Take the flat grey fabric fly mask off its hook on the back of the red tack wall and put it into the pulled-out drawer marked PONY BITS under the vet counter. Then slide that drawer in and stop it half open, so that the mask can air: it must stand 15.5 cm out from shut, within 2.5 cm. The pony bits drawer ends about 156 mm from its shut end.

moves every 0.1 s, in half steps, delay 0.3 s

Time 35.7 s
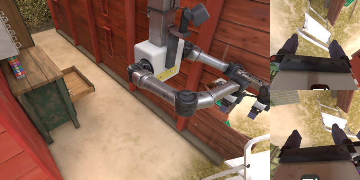C542 R631688415500600500578500562094e555647384 L681706416500600500578500562094e672681495

hold
R494500500504504502500 L495500492500500498500
R484500499508512501500 L488500479502502496500e497484484
R472500500514520503500 L479502465502502494500e494476472
R466498500518524505500 L473504458501502492500
R464500503523528506500 L469508456503504490500
R464500505523530506500 L467512460503502490500
R468500506523530506500 L469514464503502490500
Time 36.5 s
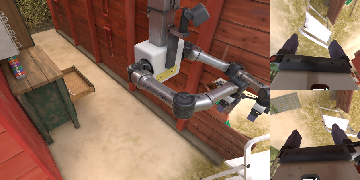C542 R627688415499600508584497554094e552648382 L678707411503600501579497562094e671679492

R473498510523530506500 L470518468503502492500
R475498512523530506500 L470520472503502492500
R477496512523530506500 L472524476503500492500
R481498513523530508500 L472528478505500492500
R483498513521530509500 L471530482505500492500
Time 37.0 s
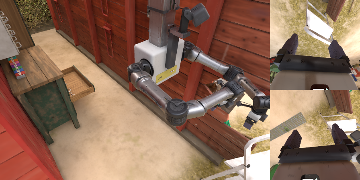C542 R618687417498596529596493527094e544653376 L669711401512599504579488560094e665678481

R487496513521530507500 L473534486503500492500
R489496515523530506500 L473536490503500492500
R491496515523530508500 L473538492506500494500
R493496515521530511500 L475536494506498494500
R497494514521530509500 L476538498506498494500
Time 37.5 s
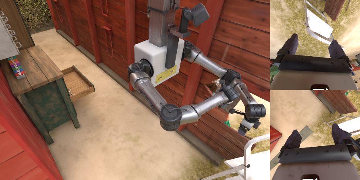C542 R614687420503588547600497498094e537658372 L662719396520598508578479559094e659681474

R499494514523530508500 L476540502506500494500
R501494514523528510500 L476544504504498494500e488516495
R503494512523528510500 L478544504504498494500
R505494512523530508500 L480544507506498496500
R505496512523530508500 L479544510506498496500
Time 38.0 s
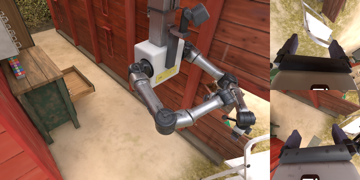C542 R612685424512577562595510471094e531663370 L655729395526596513576471558094e654686470

R507494512523528510500e488510497 L477544512504498496500
R511494509523528510500e488508497 L477546514504498496500
R513494507523528510500 L479548514506498496500
R513494507525528510500 L479548516506498496500
R513494507525528510500 L479548520504498496500
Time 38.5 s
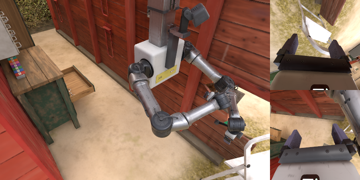C542 R614684427523565573582526450094e527667369 L649741398530594518573465559094e651692470

R514494505523526510500 L479546522504498498500
R516496503523526510500 L479548522504498498500
R516496501525528510500 L479548522504498496500
R516496501525526510500 L478548524506498496500
R518496501525526510500 L478546526e490520507
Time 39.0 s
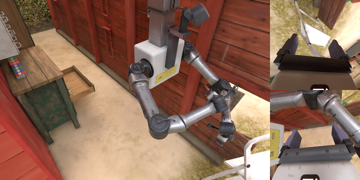C542 R618682429537551578564546439094e524671369 L644754403533592523571460558094e647699471

R520496499525526510500 L480546528504498498500
R520496495525526510500 L482546529504498498500
R520500493527526510500 L478548530506498498500
R520500493527526510500 L478546532506498498500
R519500491527526510500 L478546532504498498500
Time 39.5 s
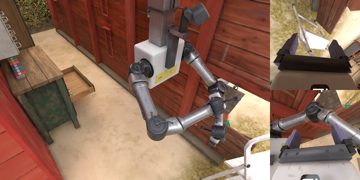C542 R623681429552537577543566439094e522674369 L638767410536590527568455558094e644705473

R519500489527526508500 L480544533504496498500
R519502489527524508500 L480544535
R519502487527524508500 L478544536504498498500
R519502483527526508500 L478542536504498498500
R517504481527526508500 L478540534504498500500
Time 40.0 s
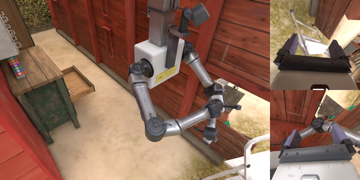C542 R628681426567524570523584450094e519677369 L632780418537587532566452558094e640713477

R517504479528524506500 L478540536504498500500e491518513
R518506477528524506500 L479540538504498498500
R516510473527526506500 L479538540504498498500
R514510471527528506500 L479538538504498498500
R512512467526528504500 L479536538504498500500
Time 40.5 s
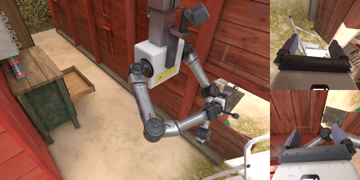C542 R633682421581512558507595471094e518678369 L626791428537586535564449557094e637719481

R512512467526526504500 L478534536504498500500
R509516463524528504500 L481532537504498498500
R507518459522530504500 L480532535504498498500
R507520457522530504500 L480530535
R507524459523530506500 L480530535502498500500
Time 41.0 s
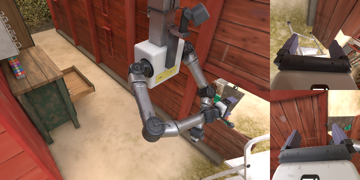C542 R637685413592504538498600495094e517676368 L621801438538584539562445556094e634725486

R506526466523530506500 L481530537504498498500
R504528472524528504500 L481530537504498498500
R504530476526528502500 L479528538504498498500e491514513
R502532478526528502500 L481528537e493512513
R501530480526528500500 L481526537504498498500
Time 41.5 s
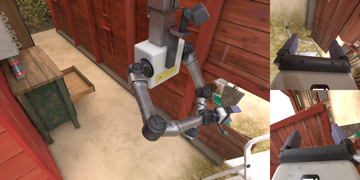C542 R638691402599504512494598517094e518672368 L615809448539582542560443556094e630730491

R499528482528526498500 L480526535
R495528484528526496500 L480526533502498500500
R493528484526526496500 L482524533504498498500
R491530487526526496500 L486522531
R491530487526526494500 L484522527502500498500
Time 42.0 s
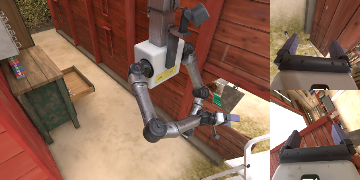C542 R638699397599504487502590543094e519680370 L610816458539580545558440555094e627734495

R489532491526526492500 L488520525502500498500
R487532493526528492500e503544520 L488518523504500498500
R486534497526528492500 L489518521
R484534501526526492500 L491516517502500498500
R482536505525526490500 L493514513504500498500
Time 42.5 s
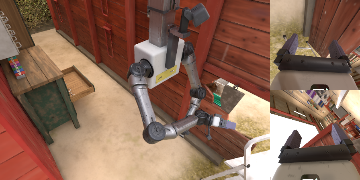C542 R636708393593505464519577561094e520692374 L606822466541578548557438554094e623737498

R481534509525526490500 L495514508
R481532511521524490500 L496512504502500500500
R485524511517520491500e506532524 L498508502502500498500
R492516507512512495500 L500504502
R498506502 L500502500
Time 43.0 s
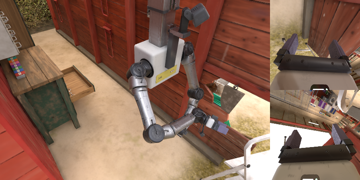C542 R631717394583508444541559570094e521705381 L604827469542576550556435552094e619739499

hold
R500500500500500500500
hold
B498500504
B492500515
B484500530
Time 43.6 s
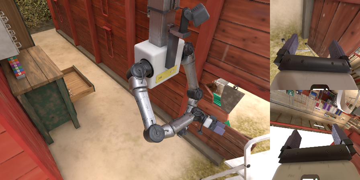C542 R629720396578510439548552570094e521710385 L604827470543575550555434552094e618739499

B475500544
B468501556
B464502565
B461504570
B460507573
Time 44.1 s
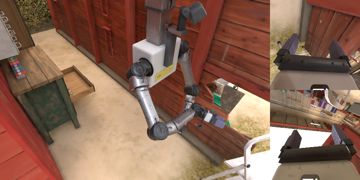C542 R635719411584510447541552575094e527710389 L602827482537575554549434557094e614739510

B461509572
B463510568
R498500499 B468511560
B475511550
B482508537
